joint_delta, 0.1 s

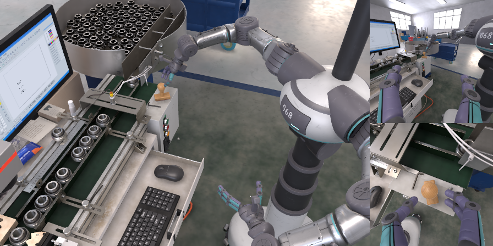R joints 116 104 56 94 -104 -52 104, 292 -502 908, 49 -16 -86, -31 -95 0, 39, tips 0 -26 96, 8 25 96, -8 24 96. L joints 111 42 36 80 29 -79 -39, 353 115 1036, -20 -98 -7, -98 21 -7, 83, tips 0 50 96, 8 -49 97, -8 -49 97. Torso joints 335. Camera 675 498 1743, -30 -64 -71, -90 43 -1

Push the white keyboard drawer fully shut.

R497519532522495470498501t500500500i500500500m500500500
